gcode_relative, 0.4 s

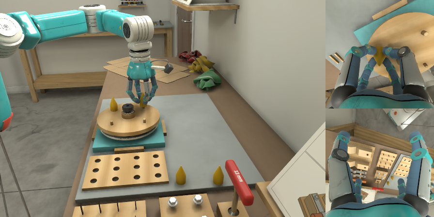R 405 -110 321, 0 0 -100, 0 100 0, 126, tips 0 -73 123, 72 0 123, 0 72 123, -72 0 123. L 380 446 100, 1 1 -100, 77 -64 0, 19, tips 0 16 123, 17 0 122, 0 -16 123, -16 0 122. Base. Camera 732 -188 425, -37 82 -45, 92 40 -2

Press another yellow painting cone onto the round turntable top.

T2 G91 G1 X0.3 Y-0.3 Z-5.7 A0.0 B0.0 C0.0 S3.9
